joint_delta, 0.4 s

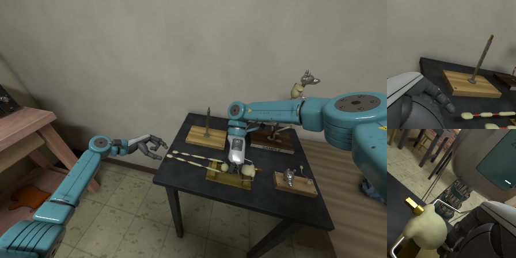R joints 99 26 -119 66 -44 89 53, 454 -198 903, -6 -2 -100, -92 40 4, 0, tips 14 41 123, 23 47 124, 3 46 123. L joints 43 18 -21 66 87 -65 1, 568 80 915, -32 -81 -50, -93 36 0, 28, tips 16 -17 125, 15 -76 125, 6 -43 74. Torso joints 313. Base. Head -6 40. Camera 151 -9 1378, 76 -8 -64, -10 -99 0

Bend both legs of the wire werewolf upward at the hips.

R494498499496498496497500t504524489i496485493m502494497 L500500500500500500500501t500500500i500500500m500500500 E501500
